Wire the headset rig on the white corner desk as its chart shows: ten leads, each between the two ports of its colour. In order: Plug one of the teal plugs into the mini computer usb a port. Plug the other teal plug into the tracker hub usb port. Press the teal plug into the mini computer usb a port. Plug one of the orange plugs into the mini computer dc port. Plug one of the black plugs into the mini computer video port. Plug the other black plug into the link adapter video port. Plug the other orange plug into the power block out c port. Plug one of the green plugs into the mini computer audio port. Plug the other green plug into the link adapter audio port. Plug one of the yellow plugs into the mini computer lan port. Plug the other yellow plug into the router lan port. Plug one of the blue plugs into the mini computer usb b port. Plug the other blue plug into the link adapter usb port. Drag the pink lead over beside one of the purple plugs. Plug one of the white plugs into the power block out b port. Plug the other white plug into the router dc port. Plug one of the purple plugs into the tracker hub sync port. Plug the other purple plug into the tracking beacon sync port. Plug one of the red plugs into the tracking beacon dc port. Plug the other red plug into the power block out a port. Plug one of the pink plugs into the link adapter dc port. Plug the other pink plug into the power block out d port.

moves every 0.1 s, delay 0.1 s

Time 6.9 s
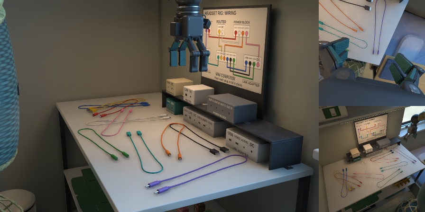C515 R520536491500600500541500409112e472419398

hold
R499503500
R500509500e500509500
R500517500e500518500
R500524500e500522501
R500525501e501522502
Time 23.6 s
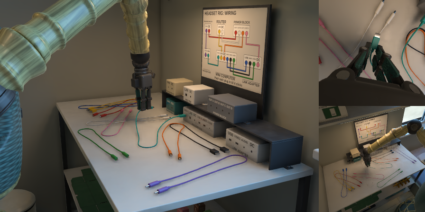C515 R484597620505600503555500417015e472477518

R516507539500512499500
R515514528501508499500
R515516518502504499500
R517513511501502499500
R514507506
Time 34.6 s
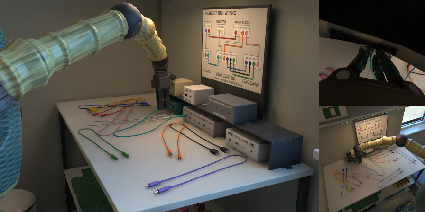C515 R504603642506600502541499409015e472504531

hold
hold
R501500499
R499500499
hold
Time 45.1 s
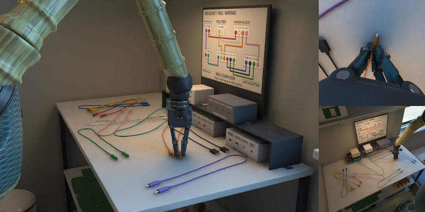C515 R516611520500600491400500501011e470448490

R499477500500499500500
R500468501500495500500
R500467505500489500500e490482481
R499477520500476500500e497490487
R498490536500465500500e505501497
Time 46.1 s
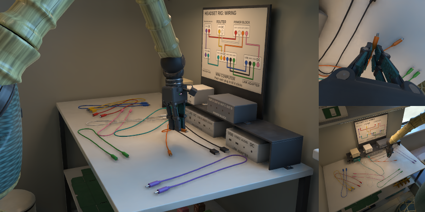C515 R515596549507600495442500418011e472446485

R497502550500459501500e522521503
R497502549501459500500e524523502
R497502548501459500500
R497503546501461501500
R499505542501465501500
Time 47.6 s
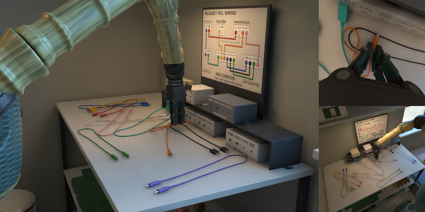C515 R518604587506600503541500409011e492472493

R512499505500500499500
R512500505
R511500505
R508499504
R507499504
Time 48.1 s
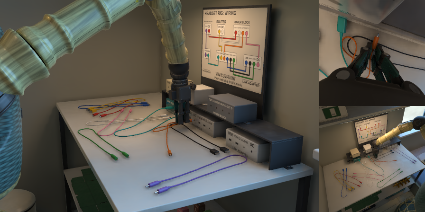C515 R524604589507600503541500409011e493475494

R506500503
R507500503
R507500504
R508500503
R508500503
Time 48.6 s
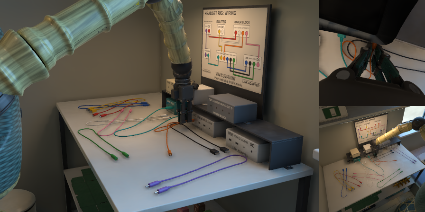C515 R526604590506600502540500409011e494477495

hold
hold
R501500500
R499500499
hold
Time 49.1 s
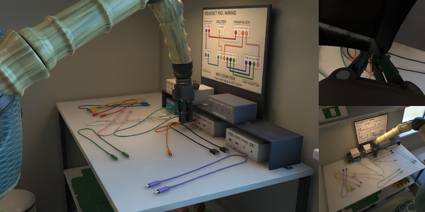C515 R527604590507600503541500409011e494477495

hold
R499500499499500500510
R498500500
hold
hold
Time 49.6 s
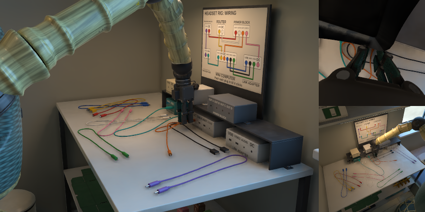C515 R526604590507600503541499409021e494477495

R500498500
R498489496500502500500e500493493
R497481490500506500540
R503483475500516500540
R510491460500527500540
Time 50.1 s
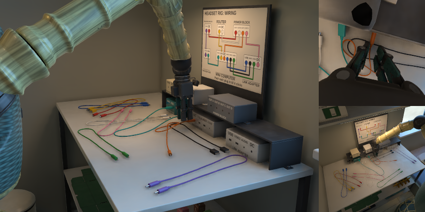C515 R526598585508600502530499405039e492471491

R515497451500534500527e493475481
R517497447500536500500e493477481
R517497446500537500500e492478483
R516497447500537500500e491480485
R516497446499537500500e491482487
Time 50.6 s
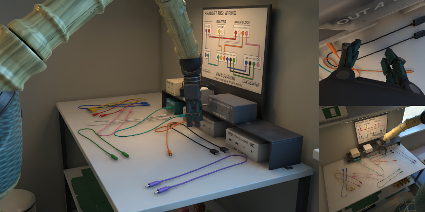C515 R535597558507600498464500407066e488458481

R517498446499537500500e492484488
R516500450499537499500e493488491
R514503456499535499500e495492495
R509507469499527500500e497498501
R505509482499519500500
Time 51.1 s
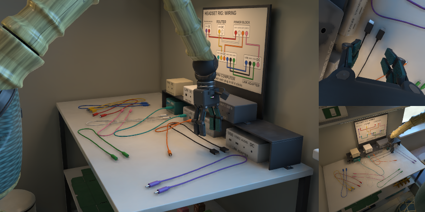C515 R543598533505600493415500447066e485453477

R502507492499510500500
hold
R500500500500500500500
hold
hold
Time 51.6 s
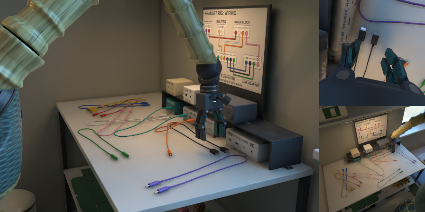C515 R544600531504600492411500455066e485453478

R499500502
R499506501500500500466
R499516498
R499522497
R500521499
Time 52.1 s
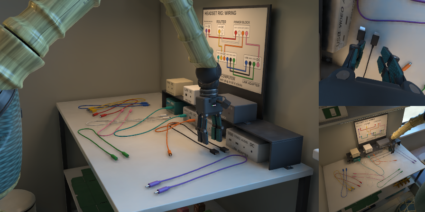C515 R543606530503600492411499455032e487456480

R500515500
R499510500
R499506500
hold
hold
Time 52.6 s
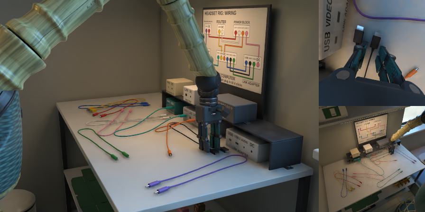C515 R543611530504600492411500455032e488459482

R500502500500499500468
hold
hold
hold
R500498500
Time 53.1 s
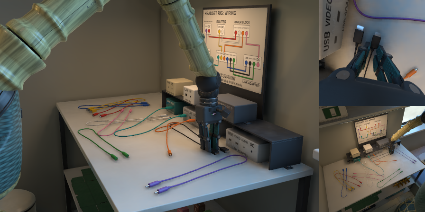C515 R543611530503600492411499454019e489459482

R500493500e498495497
R500488500e497493495
R500486500e496492495
R500490499e497494496
R500496500e499498498
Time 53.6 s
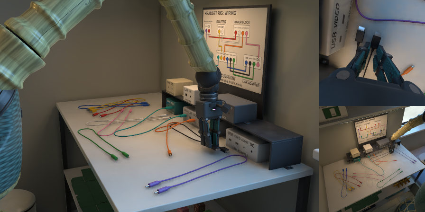C515 R543606530504600492411500454019e487456480

R500499500e500500499
hold
hold
hold
R500487500500498500500
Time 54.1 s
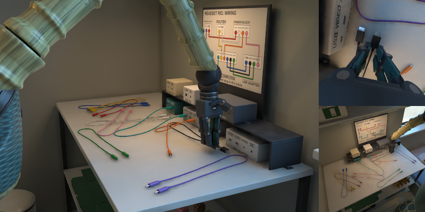C515 R543606530504600492411500454019e487456480

R498475503500493500500
R491475513500480500500e495488487
R484485523500465500500e501495488
R480494533500457500500e505501493
R477499538500455500500e508506496
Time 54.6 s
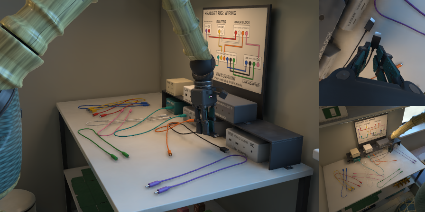C515 R538596539507600495442500419019e486452474

R475501540500455500500e510510499
R474502540500455501500e512512500
R474503540500456501500e514515501
R477504538500458501500
R485511532501467501500
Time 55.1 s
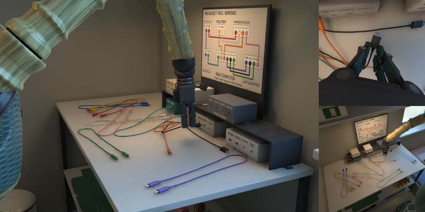C515 R524598560508600501521499402019e492459476

R495516524501478501500
R506516515501489500500
R513511509
R510505504500500500500
R504502501500500500500
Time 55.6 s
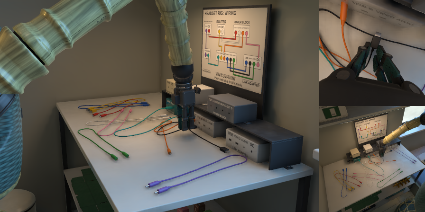C515 R526604568507600503541500409019e497468479

R500500500
hold
hold
hold
R507499503
R513498506
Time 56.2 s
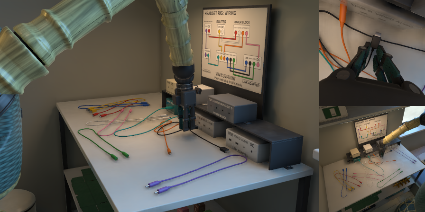C515 R526604568507600503541500409019e497468480

R514499507e507509500
R511501505500499499500e506508500
R509500504e503506501
R507499504
R508499504
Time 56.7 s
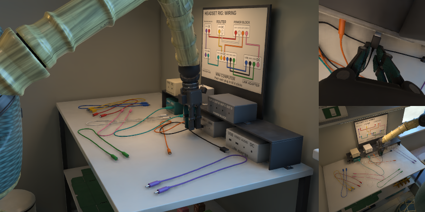C515 R533604571507600503541500409019e500472480

R509499504
hold
R505500502
hold
hold
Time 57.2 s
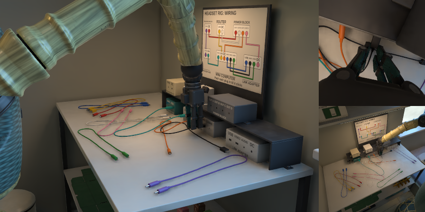C515 R534604572507600503542500409019e501473480

R501499500
R499499500
R498499499
hold
R498499500
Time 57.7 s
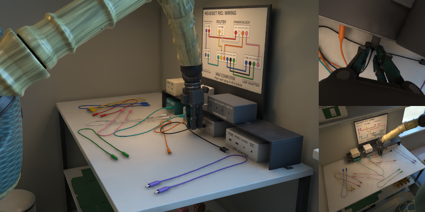C515 R534604572508600503542500409019e500472480

hold
R498499500500500500510
hold
hold
hold
R499499500
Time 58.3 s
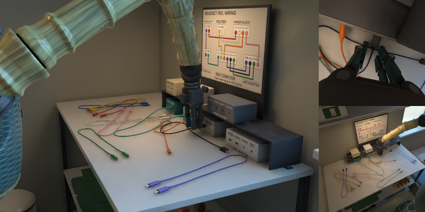C515 R534604572508600503541500409029e500472480

R495490498500501500500
R489481495500504500500
R477482490501512501500
R467489484502520502500e480471496
R471493471502529502500e478468492
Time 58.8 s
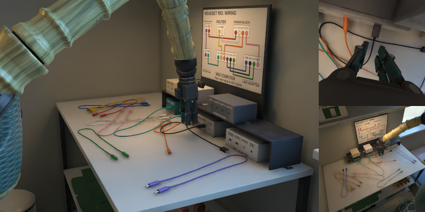C515 R525597568507600504526502403029e493462478

R481494458503535502513e477467487
R496496451503536501500e482472482
R509498450503534501500e488479481
R520500452503532501500e493485482
R526501454503533501500e496489485
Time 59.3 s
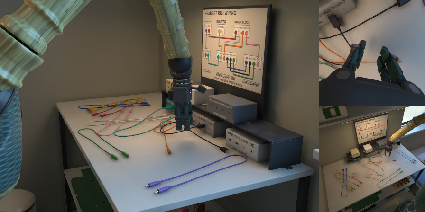C515 R525596543508600505463508407042e485448469

R534502462503535500500e498495493
R541505471503537499500e500502503
R544507486502535499500
R541507499502530498500
R532505507501521498500
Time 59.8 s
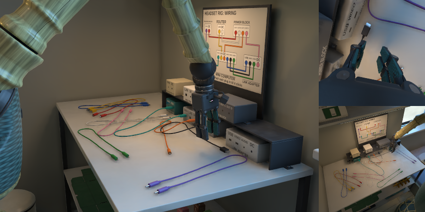C515 R546599531511599505415512449042e486450471

R521503508501513498500
R511502505500507499500
R504501502500502499500
R499500501
hold
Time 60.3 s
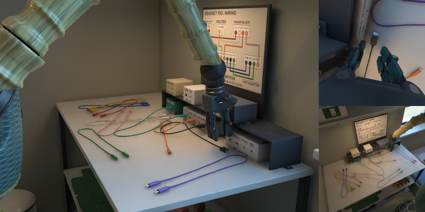C515 R552600533513599504409514460042e486453476

R499499501
hold
R500500500500500500490
hold
hold
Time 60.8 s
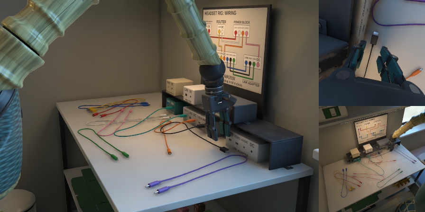C515 R552600533514599504410514460032e486453476

hold
R501506501500499500500
R502516503500496500500
R503522502500496500500e513515502
R502521501500498500500
